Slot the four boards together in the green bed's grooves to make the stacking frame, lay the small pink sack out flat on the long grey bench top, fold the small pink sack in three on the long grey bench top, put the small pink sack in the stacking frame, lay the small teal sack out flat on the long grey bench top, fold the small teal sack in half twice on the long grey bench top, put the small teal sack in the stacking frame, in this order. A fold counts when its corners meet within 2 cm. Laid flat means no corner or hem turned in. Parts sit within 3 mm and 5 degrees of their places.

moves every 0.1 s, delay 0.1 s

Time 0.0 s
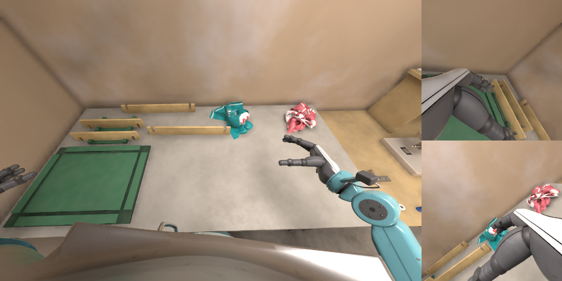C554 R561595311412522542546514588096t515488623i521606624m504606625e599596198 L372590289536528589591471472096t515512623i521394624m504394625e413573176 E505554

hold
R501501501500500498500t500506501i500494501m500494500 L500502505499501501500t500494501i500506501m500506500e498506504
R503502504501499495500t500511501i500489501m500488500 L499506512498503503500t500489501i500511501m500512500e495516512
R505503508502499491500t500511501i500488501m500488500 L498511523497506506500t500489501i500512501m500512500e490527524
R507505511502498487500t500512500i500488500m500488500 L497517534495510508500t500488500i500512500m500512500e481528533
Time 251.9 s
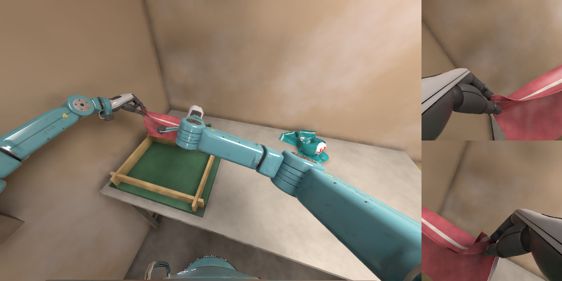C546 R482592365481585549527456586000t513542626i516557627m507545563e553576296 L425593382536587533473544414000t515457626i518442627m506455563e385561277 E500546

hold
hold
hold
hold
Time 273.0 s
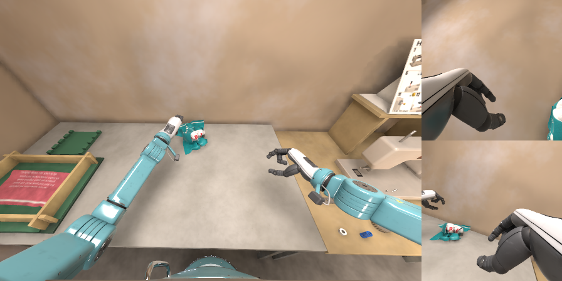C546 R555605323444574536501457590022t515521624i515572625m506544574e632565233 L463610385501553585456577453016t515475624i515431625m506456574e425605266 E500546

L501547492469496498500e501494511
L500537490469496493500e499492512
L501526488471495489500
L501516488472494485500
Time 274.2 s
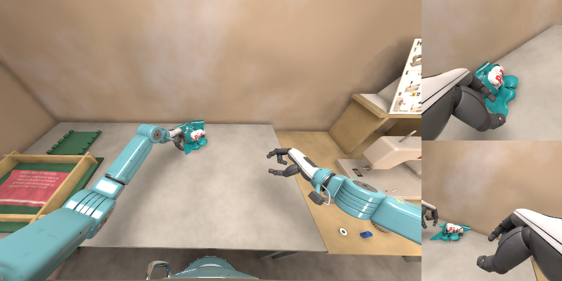C546 R555605323444574536501457590022t515521624i515572625m506544574e632565233 L467634370532595498488503401016t515475624i515431625m506456574e424595279 E500546

hold
hold
hold
L500506502
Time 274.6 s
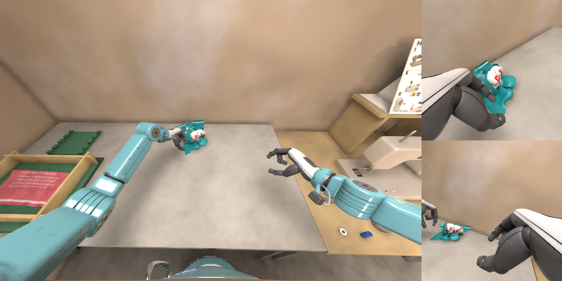C546 R555605323444574536501457590022t515521624i515572625m506544574e632565233 L467633369534594496488500401016t515475624i515431625m506456574e424595279 E500546

L499513505499500501500
L499523508497500501500
L499530510496500501500
L499532510496500500500
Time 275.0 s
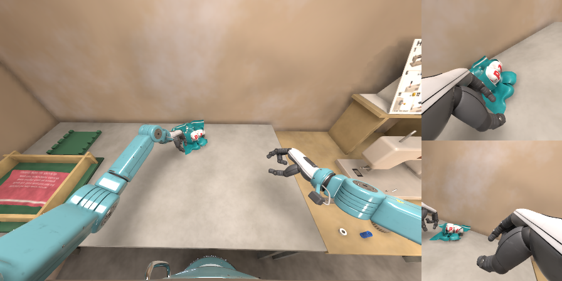C546 R555605323444574536501457590022t515521624i515572625m506544574e632565233 L467638371534594494488497401016t515475624i515431625m506456574e426594281 E500546

L499529510497500500500
L499524506
L499519502499500501500
L499513500
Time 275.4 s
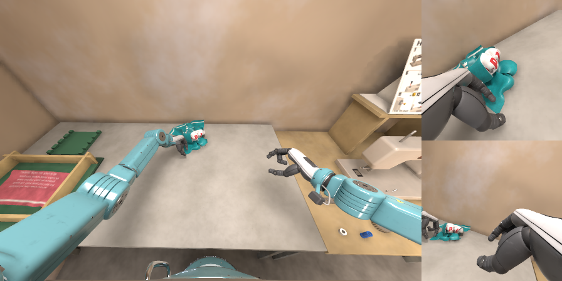C546 R555605323444574536501457590022t515521624i515572625m506544574e632565233 L466652375533594489488492401016t515475624i515431625m506456574e433589287 E500546

L500509499
L500505494
L500505486499500499500
L499505475499499498500
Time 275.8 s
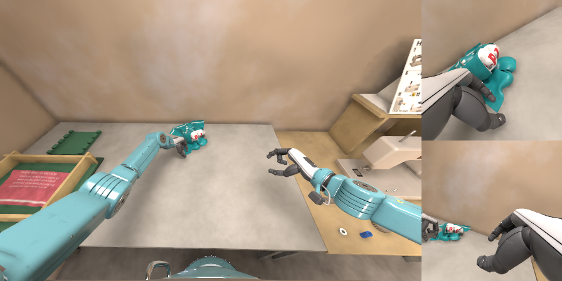C546 R555605323444574536501457590022t515521624i515572625m506544574e632565233 L466654374533594489488493401016t515475624i516431625m506456574e434588288 E500546

L499505465499499497500i499501500
L499505460498500497500
L499505459498500497500
L499506460498500496500
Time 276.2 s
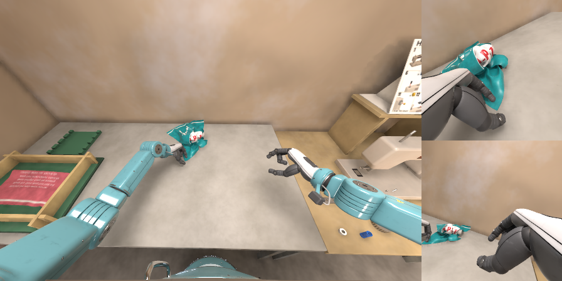C546 R555605323444574536501457590022t515521624i515572625m506544574e632565234 L466654363537592490489494401016t515475624i515430625m506456575e426599275 E500546

L500506460497500496500i500502500
L500506459497501496500i500503500
L500506459497501496500
L500506459497500496500
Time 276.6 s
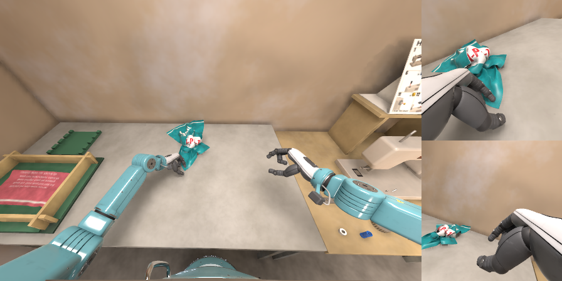C546 R555605323444574536501457590022t515521624i515572625m506544574e632565233 L466654348542590490489495401017t515475624i515430626m506456575e419606260 E500546

L499506459497500496500
L499506459497502496500i500503499
L500507459496503496500
L500506459496504496500i500503499e482497472
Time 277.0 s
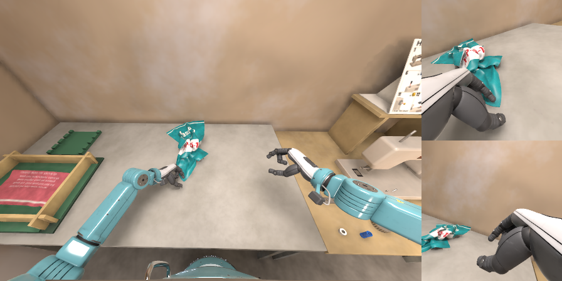C546 R555605323444574536501457590022t515521624i515572625m506544574e632565233 L466654330549587489487495401016t515475624i515431625m506456575e413609246 E500546

L499506459497505496500i499503500e481495473
L499506459497506497500e483494473
L499506459497507497500i499502500
L499506459496508496500
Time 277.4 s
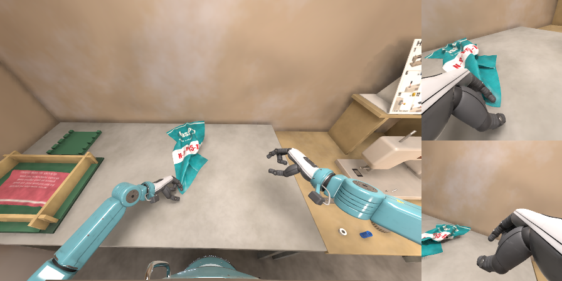C546 R555605323444574536501457590022t515521624i515572625m506544574e632565233 L466654316552584486482494402016t515475624i515432625m506456575e406607234 E500546

L499507459496509496500
L499507459496510496500
L498507458496512496500
L498506458496513497500
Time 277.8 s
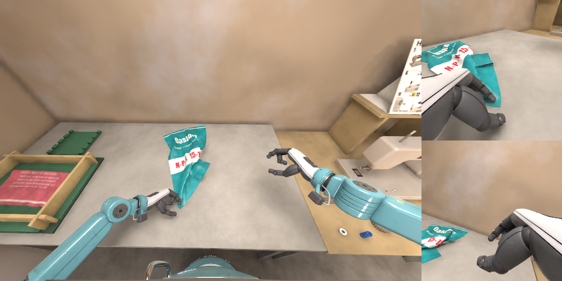C546 R555605323444574536501457590022t515521624i515572625m506544574e632565233 L465654301556580478470495405015t515475624i515432625m506456575e399603225 E500546

L498506461495512497500
L499506468496510497500
L500506476497508498500
L500506485i499501500
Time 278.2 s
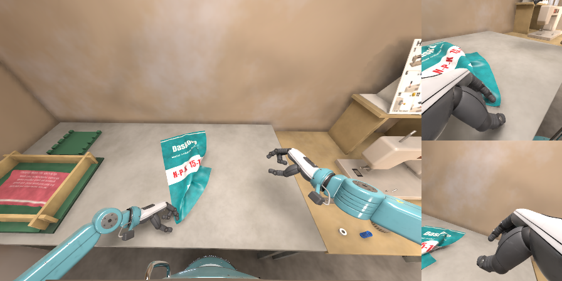C546 R555605323444574536501457590022t515521624i515572625m506544574e632565233 L464654287556576468456495410015t515475624i515432625m506456575e393598221 E500546

hold
L500506494497501501500
hold
R499501500t500501500i500499500
R492504502498499499500
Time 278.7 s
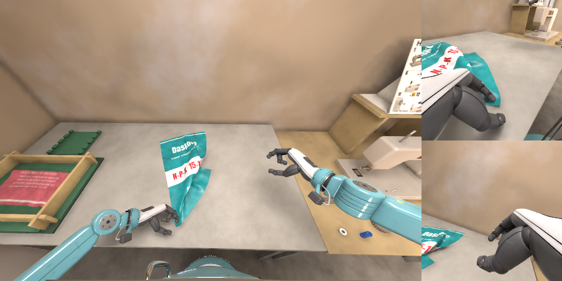C546 R555605323444574536501457590022t515521624i515572625m506544574e632565233 L464654285556575466453495412016t515475624i515432625m506456575e392597220 E500546

R484509506495498498500
R472517510492496497500e488522527
R461523512489494496500e480530537
R454526513487492495500
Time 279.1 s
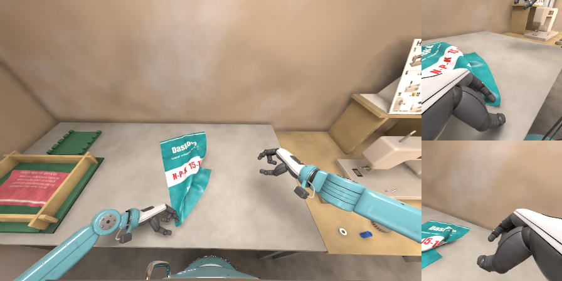C546 R548609325445578530497463593020t515522624i516571625m506544574e629570240 L464654285556575466453495412016t515475624i515432625m506456575e392597220 E500546

R453526514487492495500 Li499502501
R453526513487492495500
R453526513487492495500
R453527514488492495500
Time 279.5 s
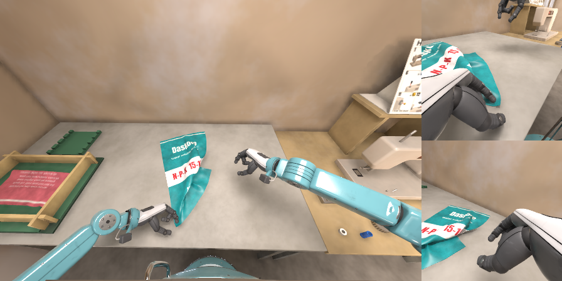C546 R529620329448585508484482597020t515522624i516571625m506544574e617581259 L464653285556575466453495412015t515475624i515432626m506456575e392597220 E500546

R454527514488493495500 Li499501499
R455527514488494495500
R457527514489494496500e453502534
R464527512491495496500
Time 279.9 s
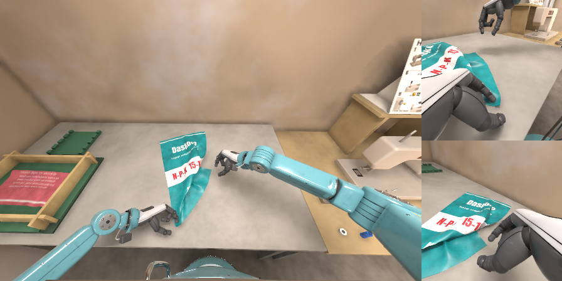C546 R507634335455588484472503596020t515522624i516571625m506544574e598587276 L464654285556575466453495412016t515475624i515432625m506456575e392597220 E500546

R472527510494496497500
R480530509497498498500
R487531508
R493527504
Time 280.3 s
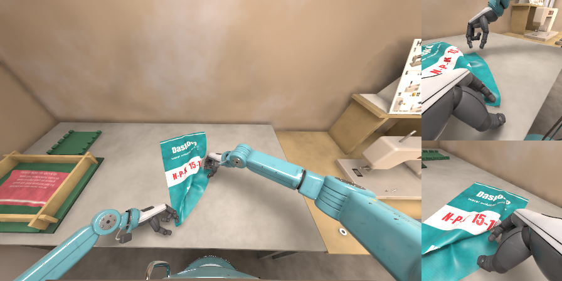C546 R496646339460588474467512594020t515522624i516571625m506544574e582588284 L464654285556575466453495412016t515475624i515432625m506456575e392597220 E500546

R497520502
R500513501
R501509500
R506506497 Li499501500
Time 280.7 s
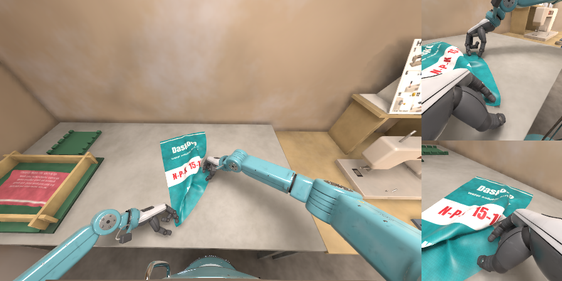C546 R495653340459588475467512594020t515522624i516570625m506544574e576591284 L464654285556575466453495412016t515475624i515432625m506456575e392597220 E500546

R512506493i499502500
R522506489499500500500
R530506485498500500500i498501500
R534506483498500501500
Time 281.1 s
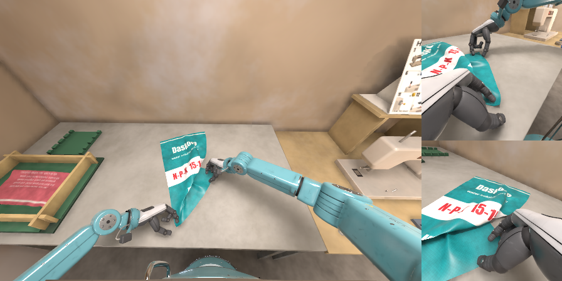C546 R500653338458588476467510594020t515522624i516571625m506544574e581591282 L464654285556575466453495412016t515475624i515431625m506456575e392597221 E500546

R533506480498499501500
R532506478497498501500i498500500e532494487
R531506477497498501500
R530506475497498501500
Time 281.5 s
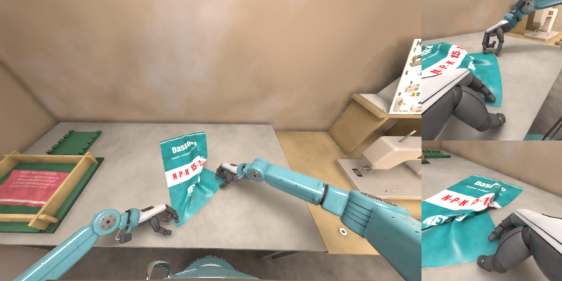C546 R513653330456586475465510593021t515522624i516572625m506544574e594590275 L464654285556575466453495412016t515475624i515432625m506456575e392597221 E500546

R529506473496497501500i498499500
R527506471496497501500
R525506470497498501500
R523507468497498501500
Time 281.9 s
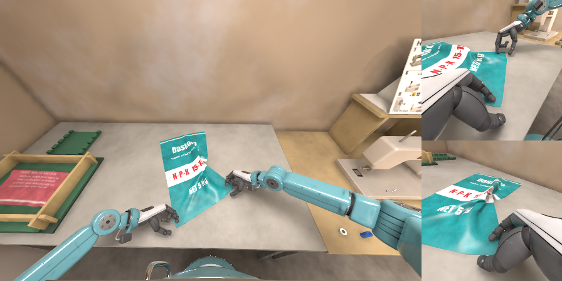C546 R523653320453584472462510592021t515522624i515573625m506544574e606587268 L464653285556575466453495412016t515475624i515432625m506456575e392597220 E500546

R521507467496497501500i499497500
R519507465496497501500 Li499502500
R517507464496498501500
R515507463496498501500i499496500
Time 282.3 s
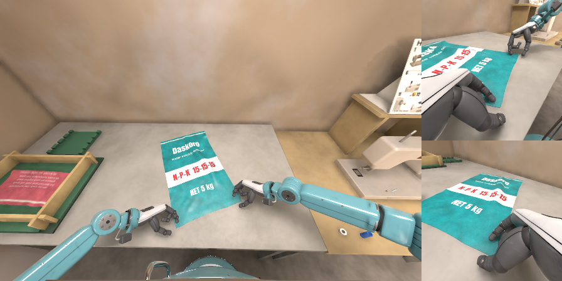C546 R531653308451582470459509591022t515522624i515574626m506544574e615583260 L464653285556575466453495412016t515475624i515432625m506456575e392597220 E500546

R513507462495497502500i499495500
R510507461495497502500
R508507462495498502500i499494499
R506507469495498501500
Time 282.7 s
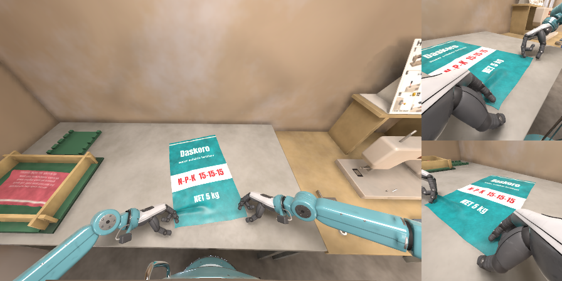C546 R535653294448579466456509589021t515522624i515573626m506544574e622579253 L464653285556575466453495412016t515475624i515432625m506456575e392597220 E500546

R504507477496498501500i499494499
R503507486
R502506492
hold
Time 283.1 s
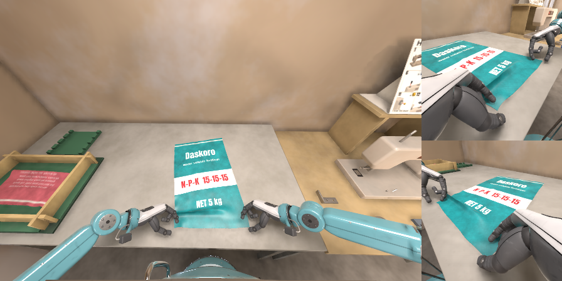C546 R536653288446576465455509589020t515522624i515571625m506544574e624577249 L464653285556575466453495412016t515475624i515432626m506456575e392597220 E500546

hold
R499506494 L498506492497502501500i499501499
R496506492 L495506489497503501500
R491506490497499499500 L490506485497504500500
R486506489i500499500 L486506482497505499500i499503500
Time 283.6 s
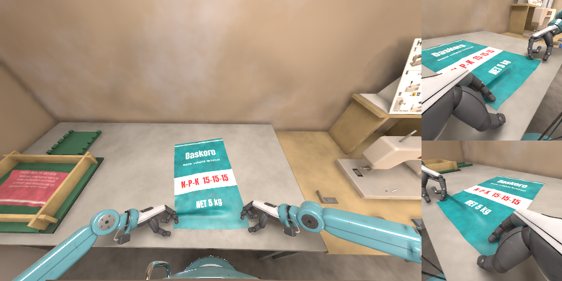C546 R535653287446577464455509589019t515522624i515569625m506544574e624577249 L464654283556575464452494412016t515475624i515431625m506456575e391596220 E500546

R483506487497500500500 L482506483497505499500
R482505486497500501500i499504501 L480506484497504500500
R481505484497500501500i499507501 L479506486497502500500
R481505484498500501500i499508502 L479506488
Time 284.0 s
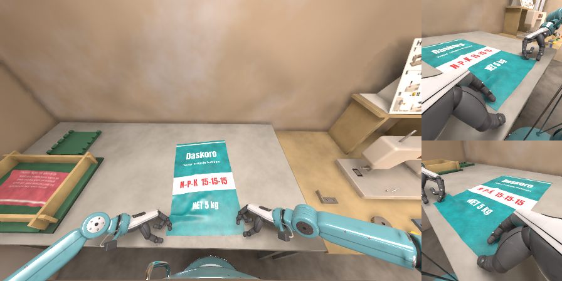C546 R529654284445575463454511588017t515522624i516564624m506544574e621581248 L457654278556573460447494415016t515475624i515431625m506456575e387592218 E500546

R481505483498500501500i499509502 L480506490498501500500
R482504484497499501500i498510502 L481505491i499503500
R486505487497499501500i498511502 L485505492
R491505491 L490505494
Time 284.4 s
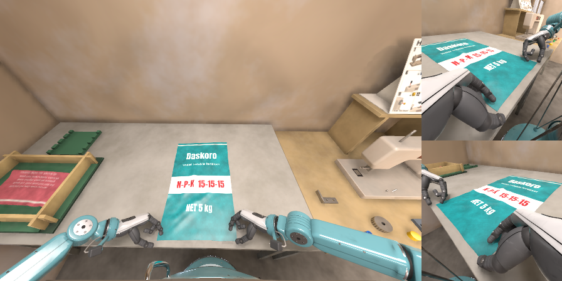C546 R523654279443573462455510588018t515522624i516566625m506544574e618587244 L450654275557571459447495416016t515475624i516432625m506456575e385589215 E500546

Ri498511501 L494505496498500501500i498502499
Ri498511501
hold
Ri498511501 L498505497
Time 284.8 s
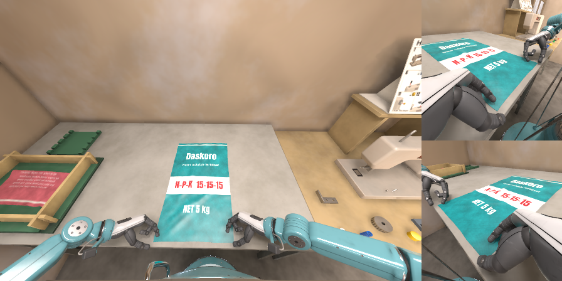C546 R520653277442572461454511588019t515522624i516569625m506544574e618588243 L447654274558571459447494415015t515475624i516432625m506456575e384588215 E500546

R498504497 L498504497
R498500497499500499500i498511501 L498500497
R499494498i498511501 L499494498
R502484501500500500500i498509501 L502483500500500500500
R507475502500499501500i500499500 L508475502t500503500i499496500
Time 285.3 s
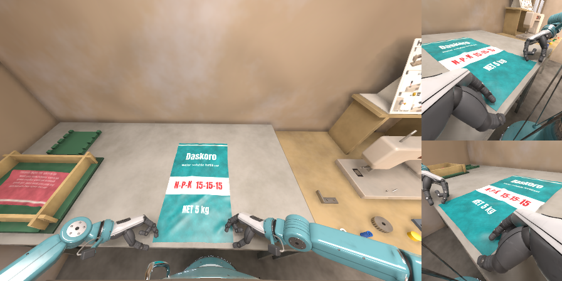C546 R520652276443572461454511588024t515522624i514578626m506544574e618588242 L447653273557571458447493416015t515475624i515433625m506456575e383587214 E500546

R518478502501497501500i501493500 L521478504i500495500
R528486502501496501500i501491499 L532486505499499501500
R531493502501496502500 L535492506
R527497502500497502500e513471510 L530495505
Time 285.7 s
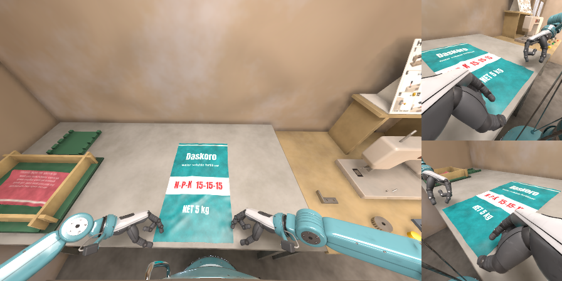C546 R527644277443572460451509587022t515522624i515575626m506544574e625578244 L455644275557571459447493415020t515477624i515429625m506456575e382585216 E500546

R519499502500498501500e507481507 L521498503500500501500
R510499501i500499500 L513499502
R504500500500499500500
hold
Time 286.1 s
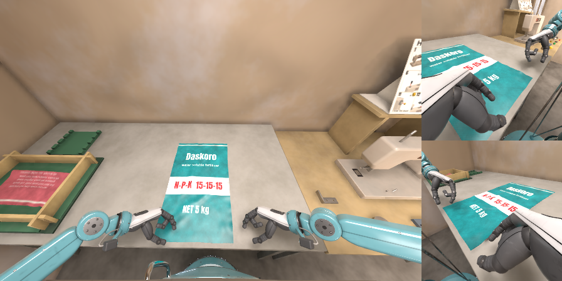C546 R535643277443572459448508585021t515522624i515572625m506544574e628569246 L465643277556572459448492415020t515478624i515429625m506456575e385590219 E500546

R500500500
hold
B500501500
B498510499
B495525497
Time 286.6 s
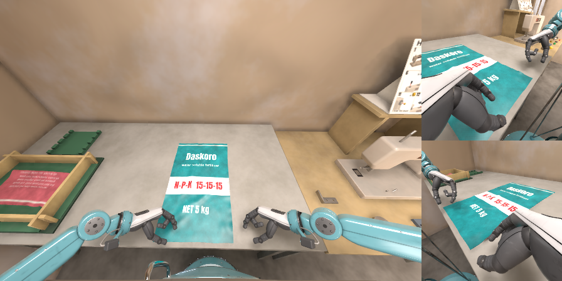C546 R536643277444572459448508585021t515522624i515572625m506544574e628569246 L465643277556572459448492415020t515478624i515429625m506456575e385590219 E500546

B493536495
B493538494
B495530496
hold
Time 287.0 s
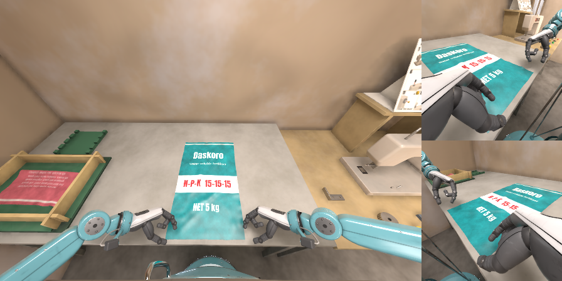C546 R536643277444572459448508585021t515522624i515572625m506544574e629569247 L465643277556572459448493415020t515478624i515429625m506456575e386590219 E500546

hold
hold
hold
hold
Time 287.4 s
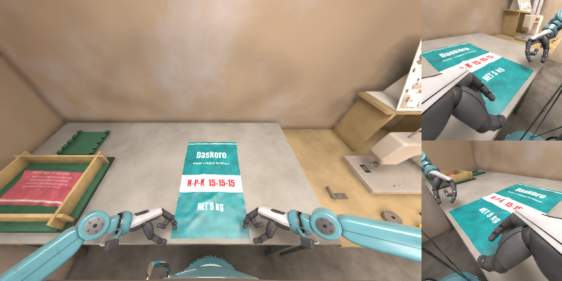C546 R535643277444571459448508585021t515522624i515572625m506544574e628569246 L465643277556572459448492415020t515478624i515429625m506456575e384590219 E500546

hold
L501500500
hold
hold
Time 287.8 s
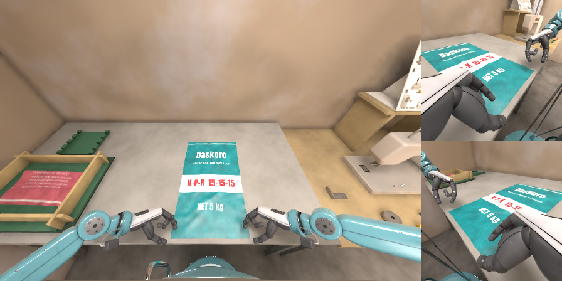C546 R536643277444572459448508585021t515522624i515572625m506544574e628569246 L465643277556572459448492415020t515478624i515429625m506456575e385590219 E500546

hold
Re500504494
Re499509488
Re498511485
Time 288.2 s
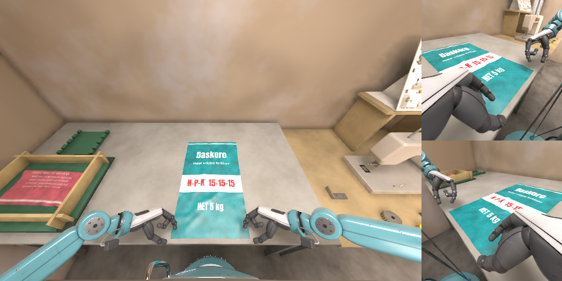C546 R536643277444572459448508585021t515522624i515572625m506544574e628570245 L465643277556572459448492415020t515478624i515429625m506456575e385590219 E500546

Re497511484
Re496512483
Re496513483
Re495514482
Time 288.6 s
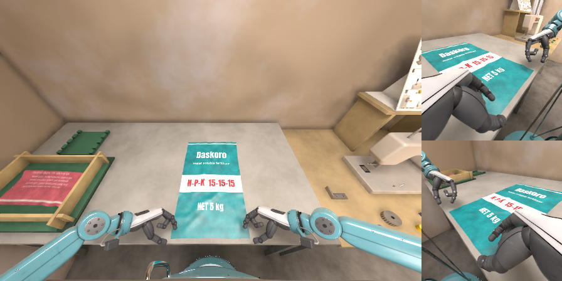C546 R536643277444572459448508585021t515522624i515572625m506544574e627575239 L465643277556572459448492415020t515478624i515429625m506456575e385591219 E500546

Re493515481
Re491516480
Re488518479
Re486519477
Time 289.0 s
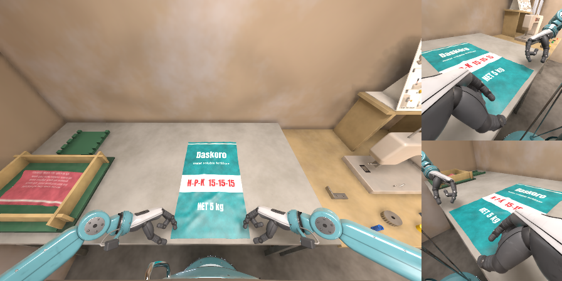C546 R536643277444572459448508585021t515522624i515572625m506544574e624581231 L465643277556572459448492415020t515478624i515429625m506456575e385590219 E500546

Re483520477
Re480522477
Re480519480
hold
